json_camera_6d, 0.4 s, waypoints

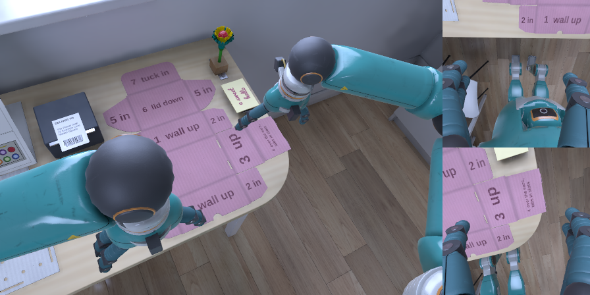R 114 -61 735, -12 32 94, 97 -17 18, 126, tips 0 -75 146, 12 74 147, -12 74 147. L -101 134 483, -11 46 88, 91 -31 27, 126, tips 0 75 145, 12 -74 147, -12 -74 147. Base. Camera 746, 11 -46 -88
{"right": {"position": [0.114, -0.061, 0.735], "rotation": [-0.222, -0.930, 0.292, 0.967, -0.174, 0.184], "gripper": 0.126, "thumb": [0.000, -0.075, 0.146], "index": [0.012, 0.074, 0.147], "middle": [-0.012, 0.074, 0.147]}, "left": {"position": [-0.101, 0.134, 0.483], "rotation": [-0.400, -0.830, 0.389, 0.910, -0.311, 0.273], "gripper": 0.126, "thumb": [0.000, 0.075, 0.145], "index": [0.012, -0.074, 0.147], "middle": [-0.012, -0.074, 0.147]}, "base": [0.000, 0.000, 0.000]}

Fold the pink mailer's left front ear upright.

{"right": {"position": [0.110, -0.052, 0.740], "rotation": [-0.407, -0.880, 0.243, 0.904, -0.350, 0.246], "gripper": 0.126, "thumb": [0.000, -0.075, 0.146], "index": [0.012, 0.074, 0.147], "middle": [-0.012, 0.074, 0.147]}, "left": {"position": [-0.101, 0.134, 0.483], "rotation": [-0.400, -0.830, 0.389, 0.910, -0.311, 0.273], "gripper": 0.126, "thumb": [0.000, 0.075, 0.145], "index": [0.012, -0.074, 0.147], "middle": [-0.012, -0.074, 0.147]}, "base": [0.000, 0.000, 0.000]}
